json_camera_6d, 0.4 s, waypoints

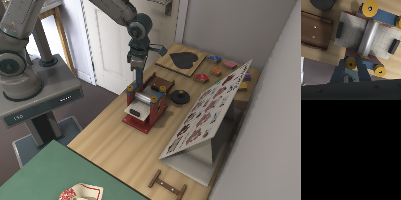R -44 -90 918, -4 70 71, -16 70 -70, 25. Base. Camera 753, 3 -70 -71
{"arm": {"position": [-0.044, -0.090, 0.918], "rotation": [0.986, 0.146, -0.083, -0.162, 0.700, -0.695], "gripper": 0.025}, "base": [0.000, 0.000, 0.000]}

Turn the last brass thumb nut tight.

{"arm": {"position": [-0.045, -0.091, 0.917], "rotation": [0.993, 0.107, -0.051, -0.111, 0.701, -0.704], "gripper": 0.040}, "base": [0.000, 0.000, 0.000]}
